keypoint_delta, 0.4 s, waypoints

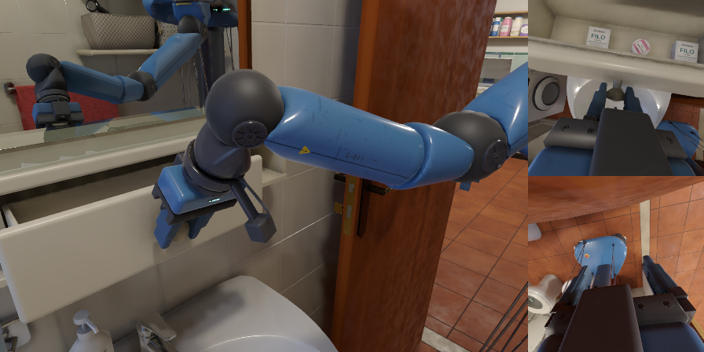R 692 439 1053, 0 100 0, 72 0 69, 94. L -120 242 408, -45 81 36, 71 9 70, 33. Camera 1450, 0 37 93, 100 0 0

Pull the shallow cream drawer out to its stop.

R499500499 L505499492475498476523504522
